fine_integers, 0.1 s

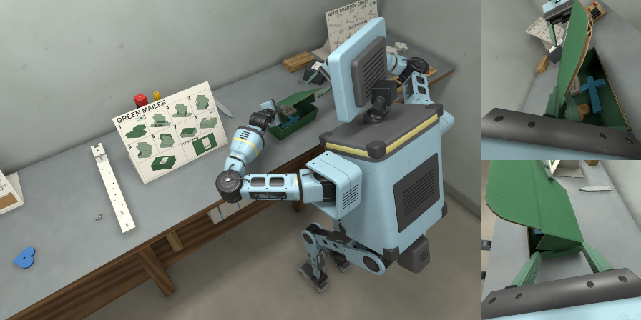R 533 -148 141, 22 66 -72, 96 0 29, 79. L 532 69 137, 38 -87 -32, -64 0 -76, 8. Base. Camera -219 819 1053, 51 -36 -78, -57 -82 0
53320,-14758,14130,-17745,-19781,-9880,7863,53182,6884,13665,12242,-21292,17480,841,0,0,0

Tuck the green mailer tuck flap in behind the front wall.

52228,-14914,18770,-18540,-20375,-9110,4608,53126,6844,13577,12232,-21295,17493,26,13,-1,2
